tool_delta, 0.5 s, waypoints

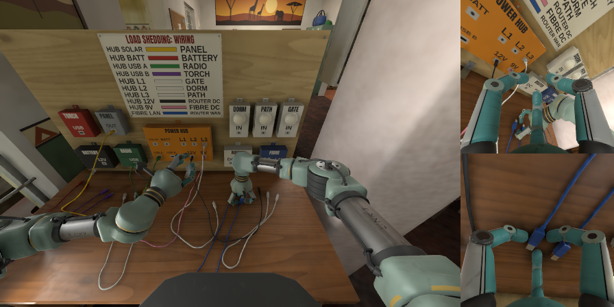R 49 610 458, 0 100 0, -94 0 34, 33, tips 0 -25 132, 21 12 132, -22 12 132. L -160 351 429, 30 0 95, 16 -99 -6, 33, tips 0 24 147, 21 -12 146, -21 -12 146. Base. Head 0 36. Camera 609, 0 59 81, 100 0 0

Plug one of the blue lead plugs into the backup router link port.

R501500502500500500487t500507501i494497501m507497501 L500500501500500500501t500500500i501499500m499500500 B500500500
